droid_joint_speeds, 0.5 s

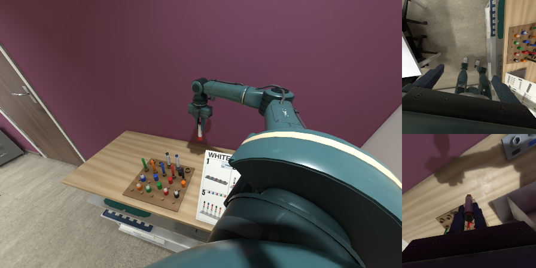R joints 88 76 -88 80 89 -89 87, 446 -526 245, 1 0 -100, -99 -11 -1, 19. L joints 125 38 -97 105 -60 98 -113, 393 140 443, 0 0 -100, 0 -100 0, 110. Torso joints 482. Base. Head -52 36. Camera 83 -69 625, 50 -64 -59, -79 -62 0

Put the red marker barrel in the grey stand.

[-0.03, 0.71, 0.04, 0.29, 0.04, -0.01, -0.42, 0.88, 0.01, -0.01, 0.01, -0.02, 0.01, 0.02, -0.01, 0.00, -0.009, 0.000, 0.000, 0.000, 0.00, 0.00]
